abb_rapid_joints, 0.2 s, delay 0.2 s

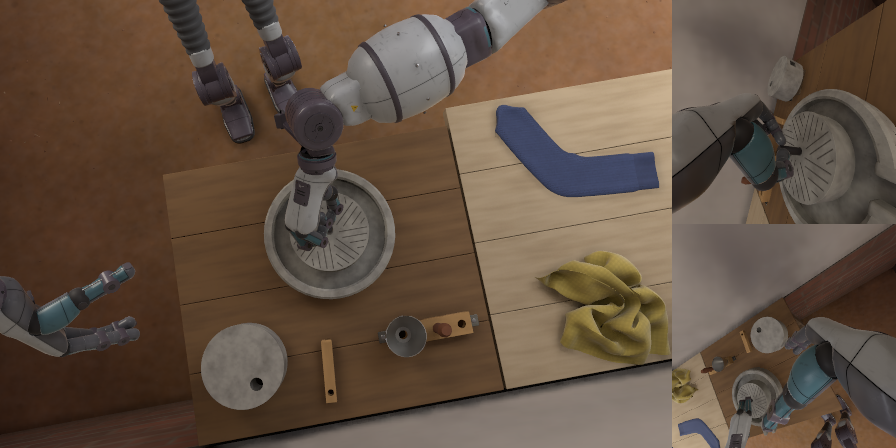R joints 62 55 -10 112 83 -97 106, 670 -301 1100, 1 87 -49, 47 -44 -76, 119, tips 21 -14 152, 30 130 154, 6 130 154. L joints 97 42 -92 125 22 -70 35, 654 30 881, 41 28 -86, -64 77 -5, 1, tips 24 -41 133, 27 -71 135, 9 -55 81. Torso joints 447. Camera 784 -5 1881, -13 5 -99, 38 93 0
T_ROB_R: MoveAbsJ [61.6,54.5,-10.3,111.9,83.3,-97.4,106.2], vmax, fine, tool0;
T_ROB_R: g_MoveTo 119.0;
T_ROB_R: Set_thumb [21.4,-13.6,151.9];
T_ROB_R: Set_index [29.9,129.7,153.6];
T_ROB_R: Set_middle [5.8,130.3,154.5];
T_ROB_L: MoveAbsJ [96.9,41.6,-92.2,125.4,22.0,-70.0,35.3], vmax, fine, tool0;
T_ROB_L: g_MoveTo 1.1;
T_ROB_L: Set_thumb [24.5,-41.3,133.5];
T_ROB_L: Set_index [27.4,-70.7,135.5];
T_ROB_L: Set_middle [8.6,-55.0,81.3];
Set_torso [446.6];

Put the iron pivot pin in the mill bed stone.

T_ROB_R: Set_thumb [21.2,-13.5,151.9];
T_ROB_R: Set_index [30.0,129.5,153.6];
T_ROB_R: Set_middle [5.7,130.2,154.5];
T_ROB_L: MoveAbsJ [94.9,41.4,-92.7,124.2,19.7,-69.0,35.7], vmax, fine, tool0;
T_ROB_L: g_MoveTo 0.4;
T_ROB_L: Set_thumb [25.3,-44.3,132.0];
T_ROB_L: Set_index [28.0,-66.9,133.5];
T_ROB_L: Set_middle [8.6,-55.0,81.2];
